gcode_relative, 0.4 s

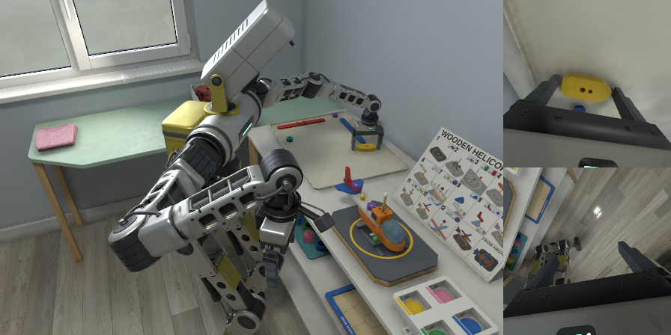R 331 -399 339, 0 0 -100, 0 -100 0, 110. L 425 608 17, 0 0 -100, -95 -32 0, 99. Base. Camera 476 -904 917, -30 77 -57, 94 34 -4

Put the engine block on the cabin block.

T2 G91 G1 X-0.1 Y-0.1 Z0.7 A0.0 B0.0 C0.0 S58.9
